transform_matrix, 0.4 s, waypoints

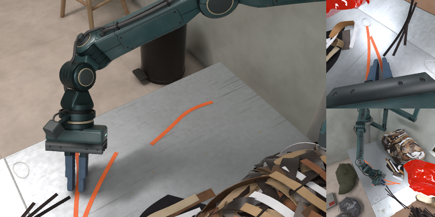R 404 547 16, -27 53 -80, 89 46 0, 11. Camera 38 809 686, 36 -58 -73, -85 -53 0
matrix: -0.368 0.890 -0.269 0.404 0.715 0.456 0.529 0.547 0.594 0.002 -0.804 0.016; gripper: 0.011

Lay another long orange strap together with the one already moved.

matrix: -0.368 0.890 -0.269 0.404 0.715 0.456 0.530 0.547 0.594 0.003 -0.804 0.029; gripper: 0.010
